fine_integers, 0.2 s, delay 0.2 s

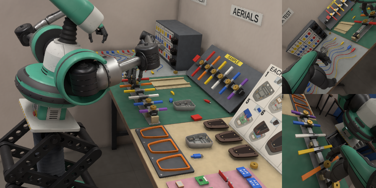R 435 74 74, 0 0 -100, -90 -44 0, 35, tips 15 22 124, 24 71 126, 7 72 125, -10 40 66, -21 39 60. L 399 500 173, 0 1 -100, -90 43 0, 50, tips 15 -14 125, 24 -79 125, 7 -80 125, -10 -40 66, -21 -39 59. Base. Camera -245 -1181 670, 45 79 -42, 88 -48 4
43476,7354,7387,26656,-16587,-27,3469,1467,2176,12396,2408,7118,12581,651,7173,12544,-980,4032,6571,-2141,3884,5955,39858,49979,17279,-16762,26538,85,5021,1507,-1430,12457,2357,-7927,12522,652,-7974,12539,-964,-4025,6575,-2147,-3887,5949,0,0,0

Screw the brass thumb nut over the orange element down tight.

43489,7278,7398,26040,-17556,35,498,1468,3137,12504,2411,6176,12587,655,6346,12530,-981,4035,6577,-2065,3948,5972,39861,49961,17284,-16762,26538,89,4988,1512,-1376,12464,2353,-7923,12524,656,-7969,12543,-968,-4020,6569,-2128,-3886,5955,-1,20,-1
